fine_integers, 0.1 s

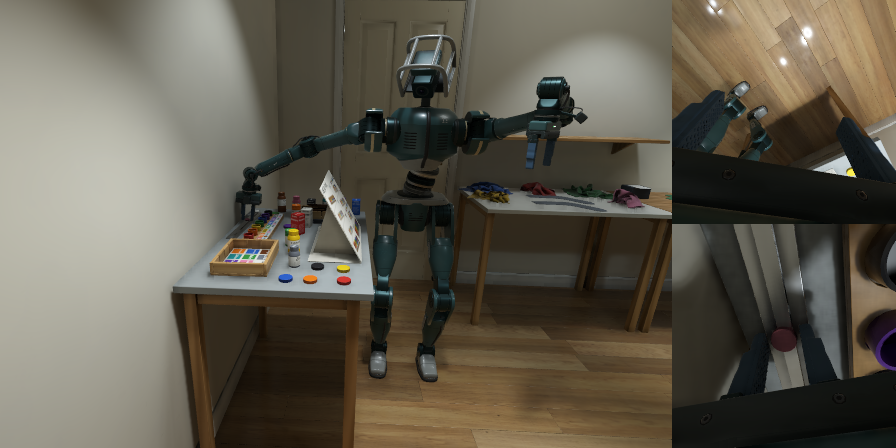R 30 -784 804, 1 -11 -99, -3 99 -11, 31. L 533 269 1161, 0 1 -100, 71 -71 0, 110. Base. Camera 1679 -251 1299, -95 -7 -29, -7 100 2
2976,-78388,80367,-409,31287,-1752,3100,53340,26950,116070,-28989,-11968,-73,11000,0,0,0

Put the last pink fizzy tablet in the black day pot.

2890,-78375,80159,-393,31271,-1717,2100,53341,26942,116043,-28989,-11967,-73,11000,19,1,0
